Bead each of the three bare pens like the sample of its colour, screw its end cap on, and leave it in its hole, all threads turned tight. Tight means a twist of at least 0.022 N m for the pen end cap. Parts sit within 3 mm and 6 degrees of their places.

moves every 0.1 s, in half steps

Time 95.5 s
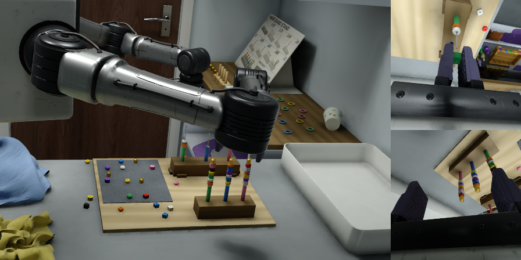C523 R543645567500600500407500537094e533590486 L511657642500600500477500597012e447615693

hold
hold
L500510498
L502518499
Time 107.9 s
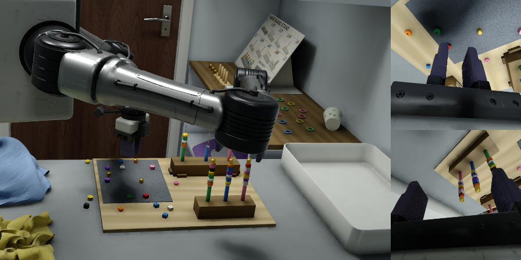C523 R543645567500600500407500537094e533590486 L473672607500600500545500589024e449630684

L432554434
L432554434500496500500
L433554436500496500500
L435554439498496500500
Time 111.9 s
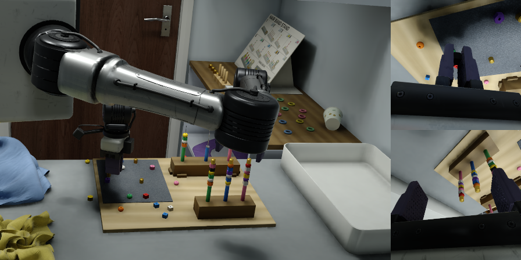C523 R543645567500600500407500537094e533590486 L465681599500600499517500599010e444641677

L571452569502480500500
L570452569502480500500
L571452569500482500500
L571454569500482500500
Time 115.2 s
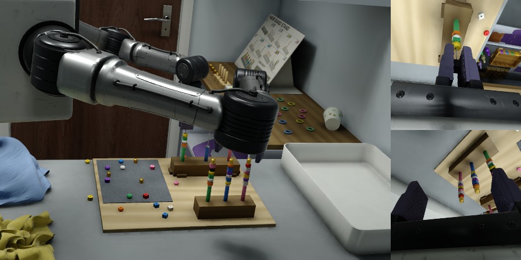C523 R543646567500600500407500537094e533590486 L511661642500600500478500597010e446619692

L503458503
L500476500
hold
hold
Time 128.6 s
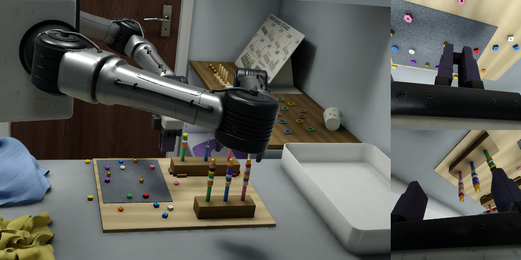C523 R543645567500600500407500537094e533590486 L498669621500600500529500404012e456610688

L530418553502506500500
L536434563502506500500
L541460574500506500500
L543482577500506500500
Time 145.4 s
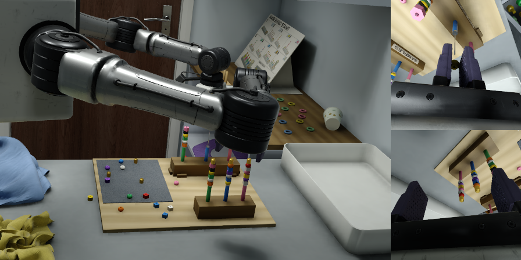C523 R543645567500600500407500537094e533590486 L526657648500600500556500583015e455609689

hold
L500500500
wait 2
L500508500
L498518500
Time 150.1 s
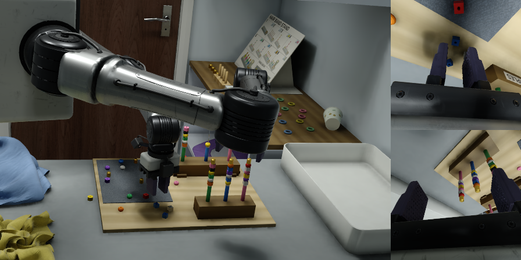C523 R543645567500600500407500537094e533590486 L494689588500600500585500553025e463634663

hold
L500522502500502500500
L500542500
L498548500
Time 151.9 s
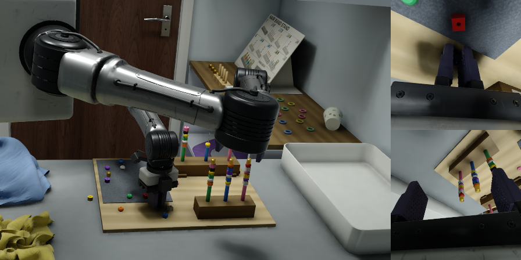C523 R543645567500600500407500537094e533590486 L494700588500600500585500553012e460639661

L505460512500502500500
L519442531500506500500
L530434553500510500500e510448544
L537432565500512500500
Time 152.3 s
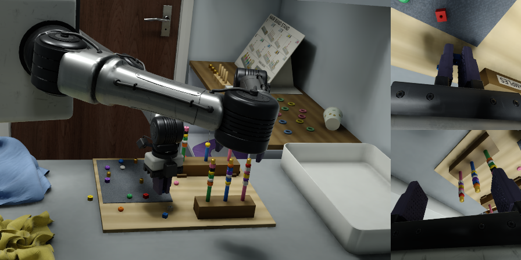C523 R543645567500600500407500537094e533590486 L498689594500600500587500549012e462632667

L540434570500512500500
L540436570500512500500
L540436572500512500500
L540436572500512500500
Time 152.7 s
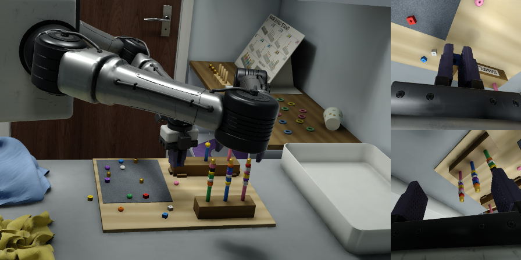C523 R543645567500600500407500537094e533590486 L506677607500600500591500542012e462620677

L540436572502512500500
L542438570502512500500
L544442573500512500500
L545452577500512500500
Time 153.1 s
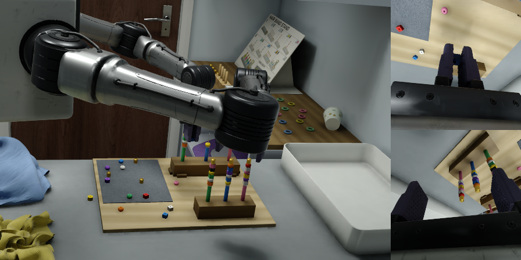C523 R543645567500600500407500537094e533590486 L516662625500600500595500532012e460610684

L545464583500512500500
L547480584500512500500
L544492579500510500500
L534498556500506500500
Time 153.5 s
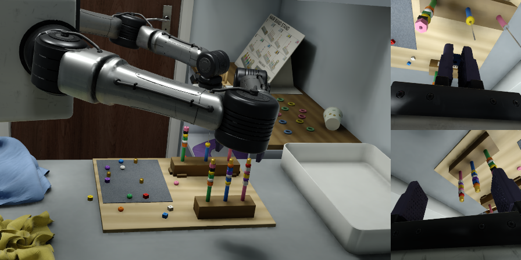C523 R543645567500600500407500537094e533590486 L526657642500600499597501524012e459605688

L520500534
L510502517502502499500
L504502509
hold
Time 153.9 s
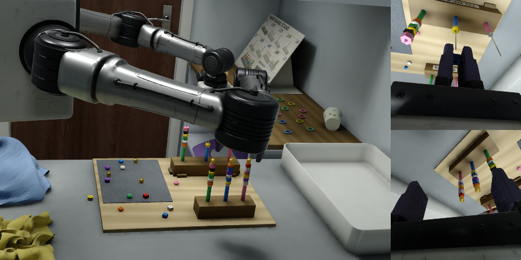C523 R543645567500600500407500537094e533590486 L529657647500600500597500522012e459604688

L500500500
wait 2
L500508500
L500518500e502500499
L500522500
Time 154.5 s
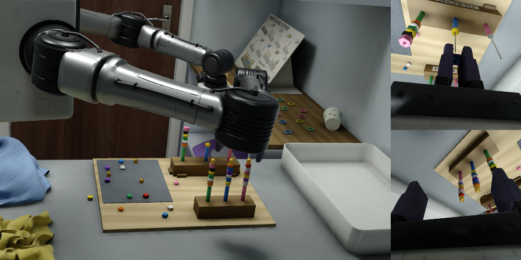C523 R543645567500600500407500537094e533590486 L529659647500600500597500522012e459605688

L500518500
L500526500
L500538500
L500548498
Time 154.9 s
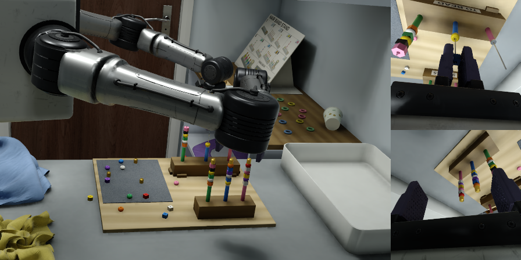C523 R543645567500600500407500537094e533590486 L529665647500600500597500522012e459607687

L500552498
L500544500
L500532502
L500516502
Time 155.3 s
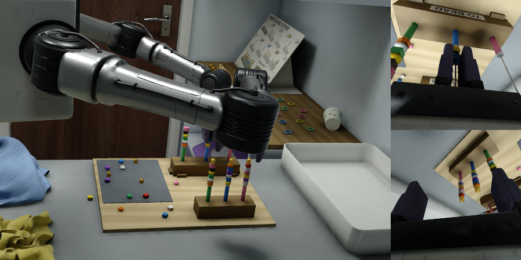C523 R543645567500600500407500537094e533590486 L529674647500600500597500522012e459612685

L500506500
hold
hold
L500500500500500500516
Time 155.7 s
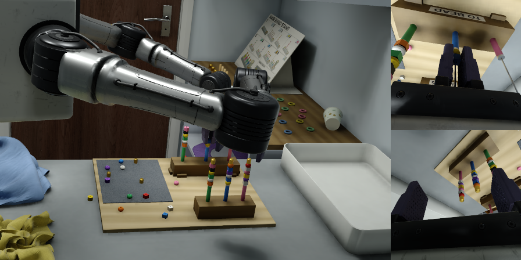C523 R543645567500600500407500537094e533590486 L529675647500600500597500522012e458612685

hold
hold
hold
hold
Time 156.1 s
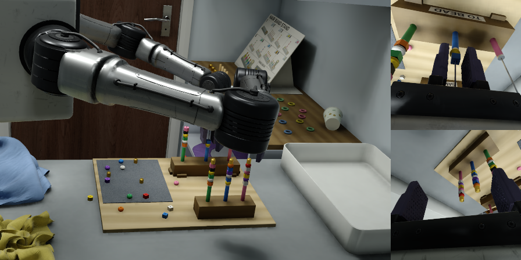C523 R543645567500600500407500537094e533590486 L529675647500600500597500522026e458612685

hold
L500488500
L500466500
L500440502500498500500
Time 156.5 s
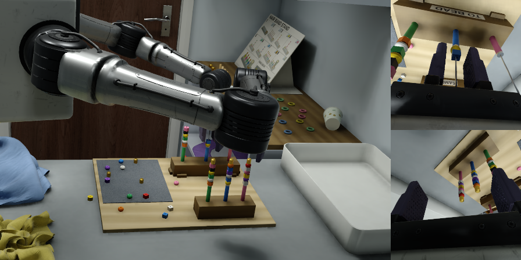C523 R543645567500600500407500537094e533590486 L529671647500600500597500522028e458611686

L500416502
L490414498500496500500
L473432493500496500500e488462524
L445460490500494502500
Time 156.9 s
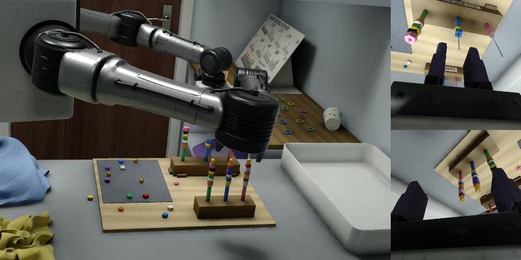C523 R543645567500600500407500537094e533590486 L526655647501600500597499525028e457603690

L415484487500492502500
L397500483498492501500
L392508479498492500500
L396520480500492500500
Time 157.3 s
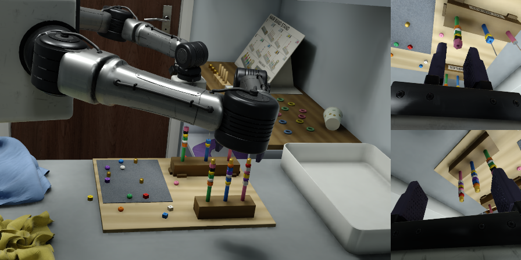C523 R543645567500600500407500537094e533590486 L509653644500600500596500530028e446603699

L401540484500492502500
L411560484500492502500
L421574485500492502500
L427580486500492502500
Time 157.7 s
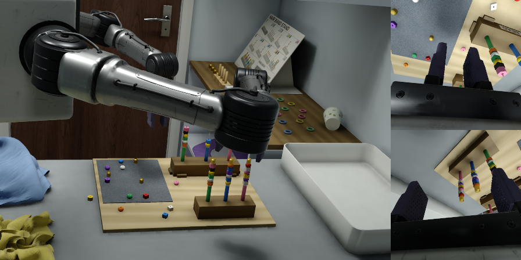C523 R543645567500600500407500537094e533590486 L489662641500600500594500535028e435610703

L427582488500492500500e456538503
L429582489500492500500e456536503
L431580487500492500500
L443566490500494500500
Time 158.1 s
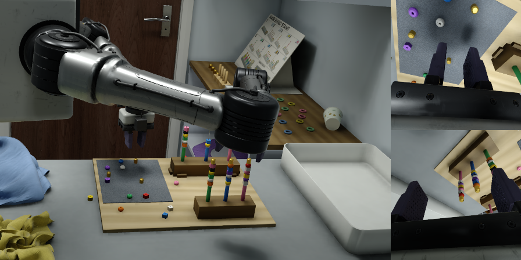C523 R543645567500600500407500537094e533590486 L472682638500600500591500542028e425619703

L463542493
L480522497
L490512500
hold
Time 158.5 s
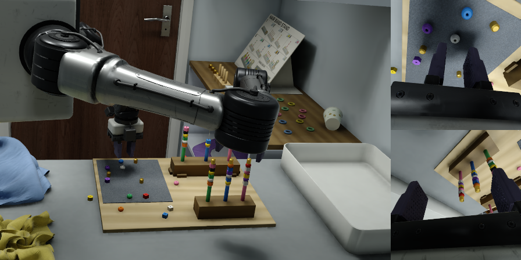C523 R543645567500600500407500537094e533590486 L466689637500600500590500543028e422622703

hold
hold
hold
hold
L500522500
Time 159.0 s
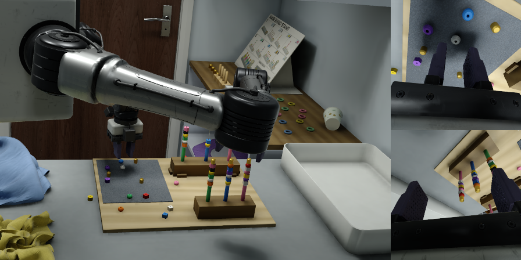C523 R543645567500600500407500537094e533590486 L466689637500600500590500543028e422622703

L500542500
L500548498
L500540498
L500528500
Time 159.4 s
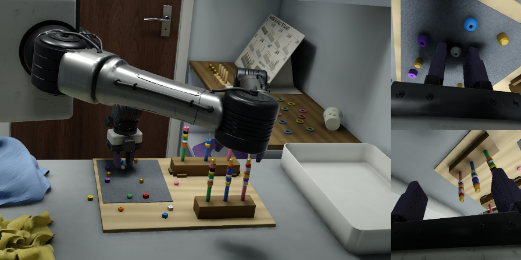C523 R543645567500600500407500537094e533590486 L466697637500600500590500543028e421626701

L500516500
L500508500
hold
hold
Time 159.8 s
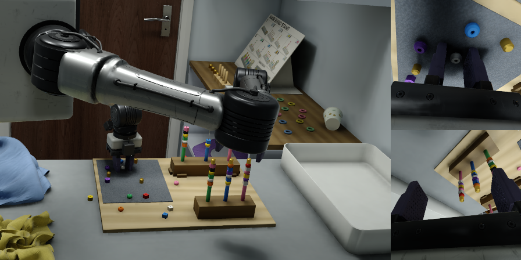C523 R543645567500600500407500537094e533590486 L466700637500600500590500543028e421627700

L500500500500498500481
hold
hold
hold
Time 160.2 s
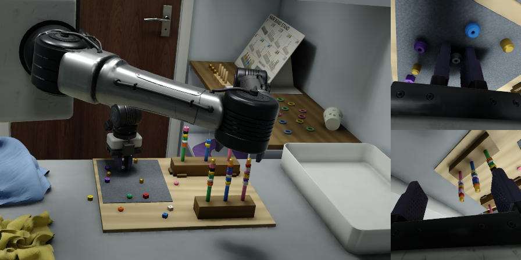C523 R543645567500600500407500537094e533590486 L466700637500600500590500544018e421627700

hold
hold
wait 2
L504480501500500500504
L510458502500498500500
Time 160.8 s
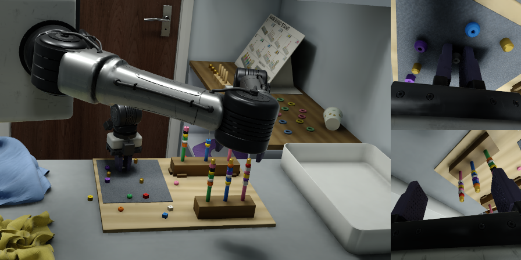C523 R543645567500600500407500537094e533590486 L466699637500600500590500543014e421627700

L528434505500490500500
L548420508500480500500e529464509
L560414509500478500500
L564414510500478500500
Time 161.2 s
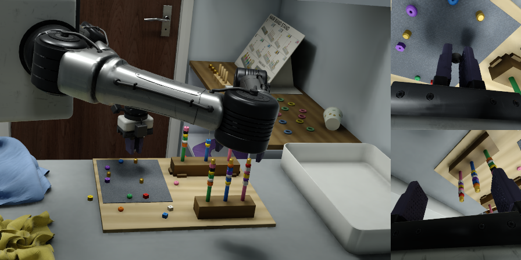C523 R543645567500600500407500537094e533590486 L475683638500600500584500554014e427620702

L564416510500476502500
L564418510500476500500
L566418510500478500500
L569420513500478500500
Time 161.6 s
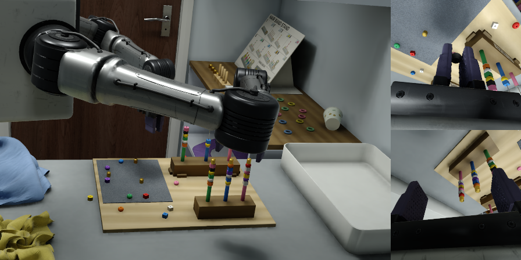C523 R543645567500600500407500537094e533590486 L489665640500600500574500567015e435613701

L577436513500478500500
L589456514500478500500e554472480
L598480514500478500500
L603498515500476498500
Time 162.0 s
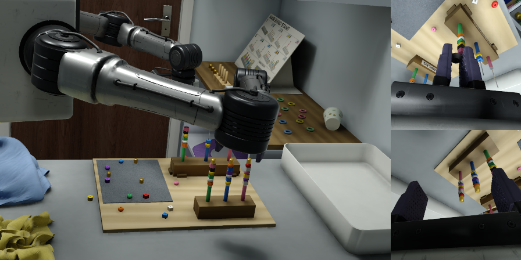C523 R543645567500600500407500537094e533590486 L507654643499600500562501579015e446607697

L599510516500478498500
L593514515500480498500
L569512511500486498500
L542508506
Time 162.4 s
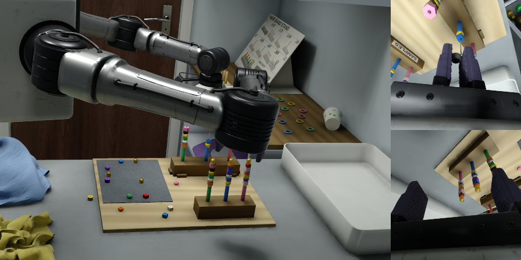C523 R543645567500600500407500537094e533590486 L526656646499600499550501587015e457608689

L519504505
L508504502
L504502501
hold
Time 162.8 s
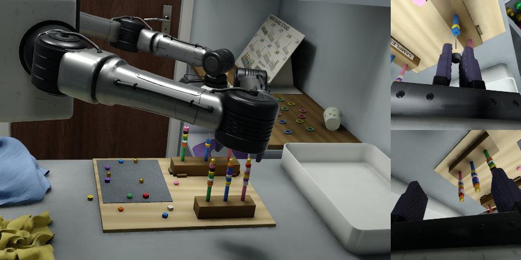C523 R543645567500600500407500537094e533590486 L529657646500600500549500587015e458608687

hold
hold
L500510500
L500518500
L498520500
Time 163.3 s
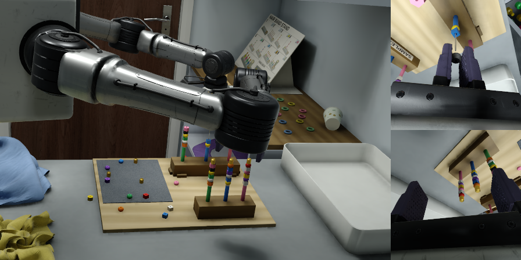C523 R543645567500600500407500537094e533590486 L529659646500600500550500587015e458609687

L500520500
L500524500
L500530500
L500538500
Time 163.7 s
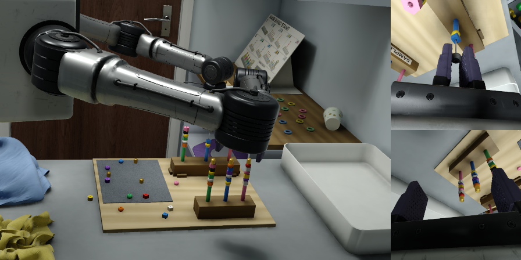C523 R543645567500600500407500537094e533590486 L529664646500600500550500587015e458612686

L500542500
L500538500
L500526500
L500512500
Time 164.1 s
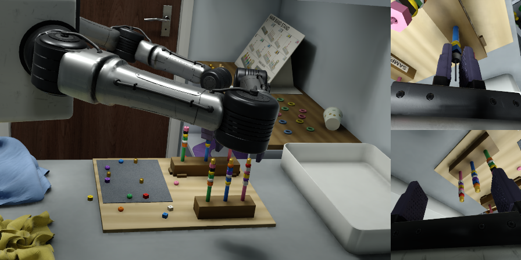C523 R543645567500600500407500537094e533590486 L529672646500600500549500587015e458616685

L500504500
hold
hold
L500500500500500500512
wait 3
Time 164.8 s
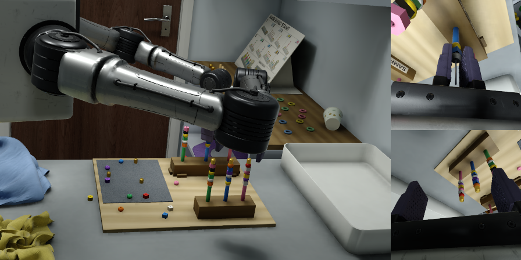C523 R543645567500600500407500537094e533590486 L529672646500600500550500587017e457616685

hold
hold
L500496500
L500478500
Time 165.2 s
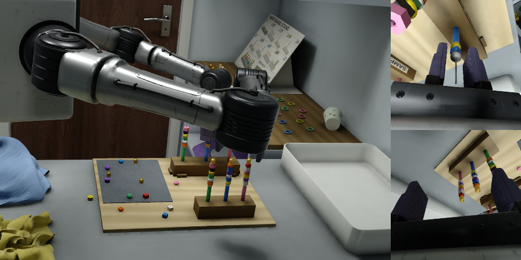C523 R543645567500600500407500537094e533590486 L529672646500600500550500587027e457616685

L500458500e504474509
L500432500500506500500
L498416501500514500500
L480428491500520500500
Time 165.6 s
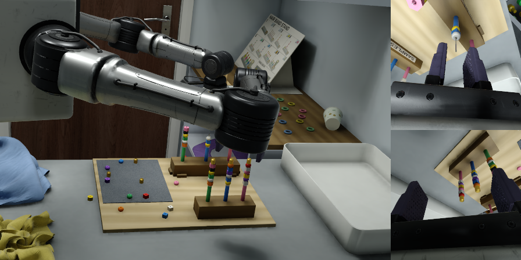C523 R543645567500600500407500537094e533590486 L529657646501600500555500583027e458609687

L456456479500526502500
L428482468500530502500
L411498461500534500500
L405516458500536500500e463508526
